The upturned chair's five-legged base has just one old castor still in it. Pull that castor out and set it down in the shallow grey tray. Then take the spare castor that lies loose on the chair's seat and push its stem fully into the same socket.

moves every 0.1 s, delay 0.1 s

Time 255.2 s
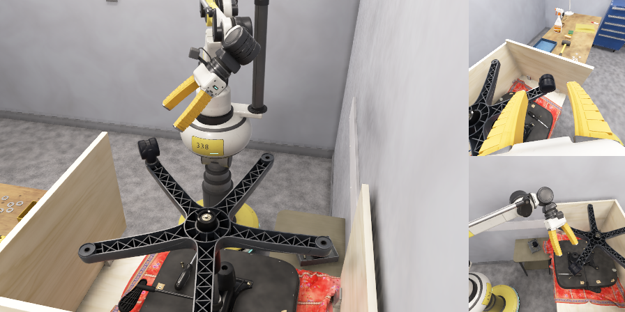C535 R459639490429567479462489592083e487604614

hold
hold
hold
hold
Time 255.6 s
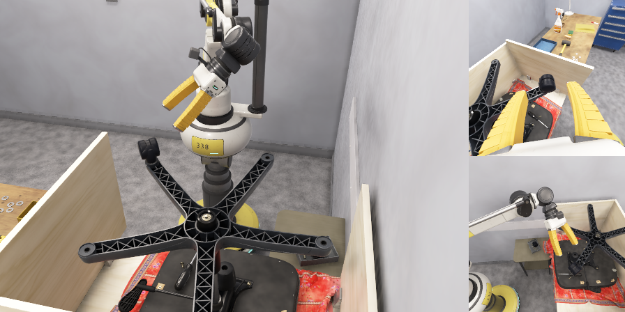C535 R459639490429567479462489592083e487604614

done
